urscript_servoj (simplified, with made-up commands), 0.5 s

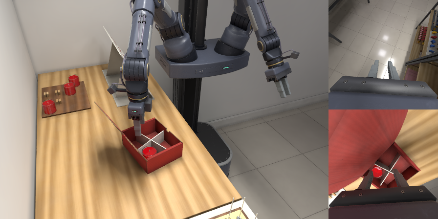R joints 25 45 -7 66 -14 60 91, 530 -485 138, 1 0 -100, -91 42 0, 59. L joints -57 58 -54 114 16 3 27, 520 145 150, 54 21 -82, 35 -94 0, 26. Torso joints 578. Base. Camera 1248 -635 726, -77 26 -58, 32 95 0
right: servoj([0.4367, 0.7898, -0.1180, 1.1445, -0.2482, 1.0434, 1.5960])
right: rq_move(119)
left: servoj([-0.9877, 1.0087, -0.9369, 1.9975, 0.2766, 0.0487, 0.4755])
left: rq_move(195)
set_torso([0.578])
set_base([0.000, 0.000, 0.0000])

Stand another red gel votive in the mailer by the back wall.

right: servoj([0.6187, 0.5206, -0.0740, 1.4050, -0.2793, 1.0064, 1.2850])
right: rq_move(110)
left: servoj([-0.9855, 1.0082, -0.9356, 1.9964, 0.2761, 0.0483, 0.4748])
set_base([0.000, 0.000, 0.0004])
